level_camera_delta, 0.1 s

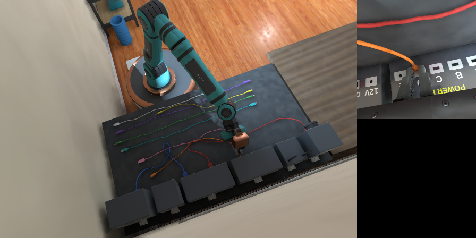R 183 1085 265, 25 63 -74, 95 0 32, 10. Camera 1133, -10 92 38, 99 11 0

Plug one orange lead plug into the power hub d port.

R502499493500500500490
